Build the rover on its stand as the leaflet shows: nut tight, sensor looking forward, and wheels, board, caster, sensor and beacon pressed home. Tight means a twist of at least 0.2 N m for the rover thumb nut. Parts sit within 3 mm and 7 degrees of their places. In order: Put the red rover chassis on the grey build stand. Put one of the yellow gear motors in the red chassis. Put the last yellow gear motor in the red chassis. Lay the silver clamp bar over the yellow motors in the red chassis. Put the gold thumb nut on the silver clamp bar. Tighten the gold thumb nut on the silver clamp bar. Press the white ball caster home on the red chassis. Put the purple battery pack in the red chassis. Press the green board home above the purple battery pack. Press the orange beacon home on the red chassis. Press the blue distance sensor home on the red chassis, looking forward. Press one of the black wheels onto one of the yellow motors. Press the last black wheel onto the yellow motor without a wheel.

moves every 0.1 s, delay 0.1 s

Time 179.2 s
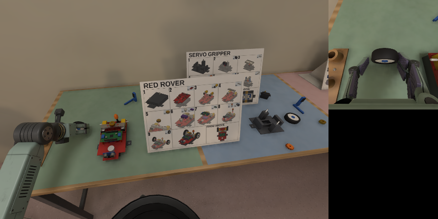C545 R396636353492584554599500515073e410604236 E492545

R500497504469500495500
R499498504470500496500
R500497504475500497500
R500498502481500498479
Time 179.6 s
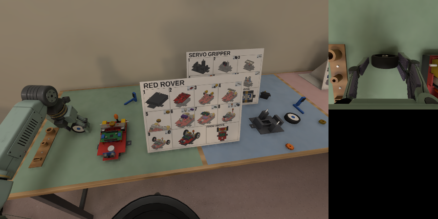C545 R396635355498599513599500514073e407587261 E492545

R499499500490500499500
hold
R500501500
hold
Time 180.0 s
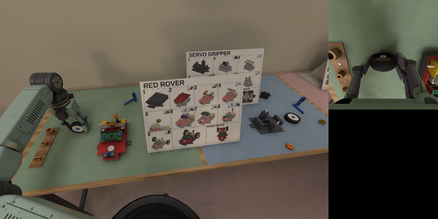C545 R396634355500600500599500514063e407584267 E492545

hold
R500499500
R500490500
R500480500
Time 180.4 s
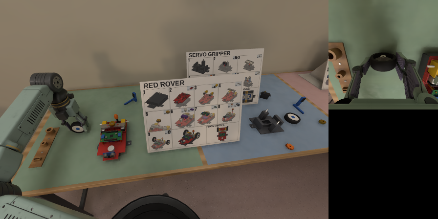C545 R396634355500600500599500514063e407583266 E492545

R500476500
R500477500
R500487500
R500495500
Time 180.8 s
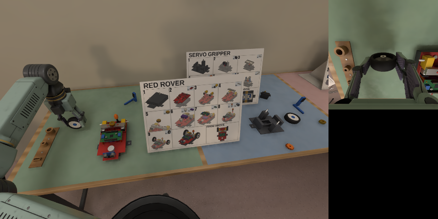C545 R396624355500600500599500514063e407579267 E492545

hold
hold
R502493496501499501500
R505486491502497502500
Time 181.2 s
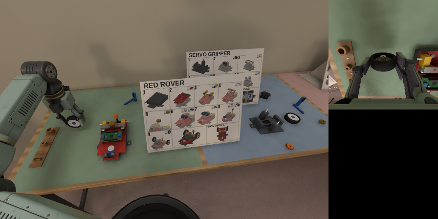C545 R396623355499600501599501515063e407578266 E492545

R511479485507493506500
R519478482513488510500
R526479482518484511500
R531482484521481510500
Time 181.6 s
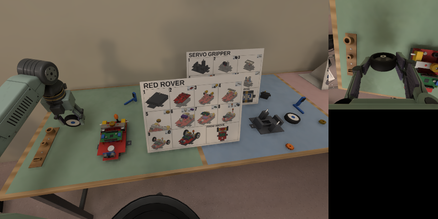C545 R404614348484597517594510532063e406577250 E492545

R535486488521478506500
R539488491520476501500
R542491495516475494500
R544494499513474488500
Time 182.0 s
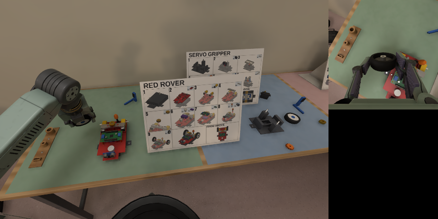C545 R420608344471589536577498564063e406580241 E492545

R545498503510473484500
R544500508509473483500
R543503512506473482500e501502534
R542505515502474481500e502487535
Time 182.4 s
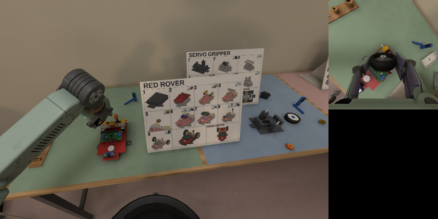C545 R440608347478590538542473587063e406582252 E492545

R537507517495476482500e504482541
R534509519488477482500e508479547
R531514522483478483500e513478552
R527517524481479486500e517483553
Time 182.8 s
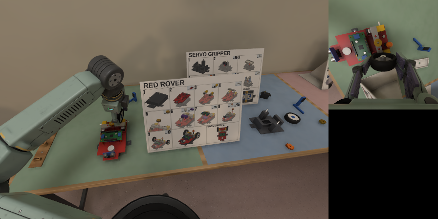C545 R455612355492598518502482598063e409573272 E492545

R518519523484485491500e516486542
R510519519490491495500e513491529
R504512511496496498500
hold
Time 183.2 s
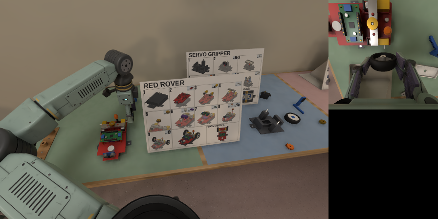C545 R460620363500600499486501599063e415569286 E492545

hold
hold
R499510500
R499520501
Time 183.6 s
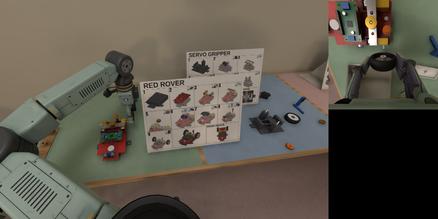C545 R460621363499600500486500599063e414570286 E492545

R498525501
R497524500
R494515499
R492505499
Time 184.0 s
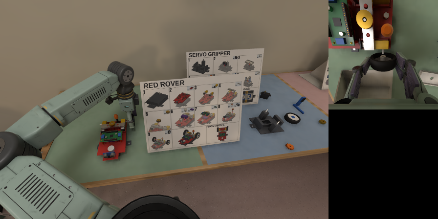C545 R458631363500600500486500599063e414575285 E492545

R490499499
R490499499
hold
R496499499
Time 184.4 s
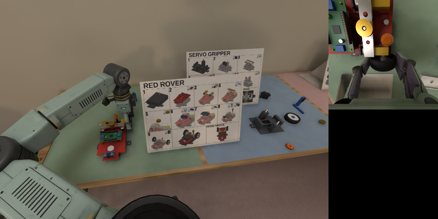C545 R455631363500600500485500599063e413575283 E492545

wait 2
R500500500
R502500500
R503500500
R502499500
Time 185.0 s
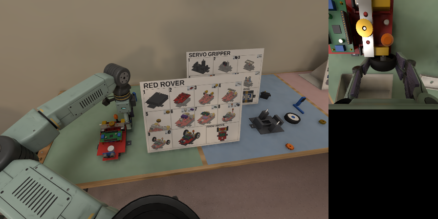C545 R456631363500600500486500599063e413575284 E492545

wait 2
R500499500
R499499500500500500514
R499499500500500500513
hold
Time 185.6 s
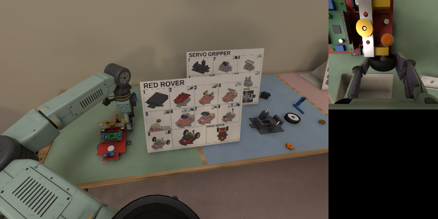C545 R456631363500600500486500599064e413574284 E492545

hold
hold
hold
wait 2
R500488500
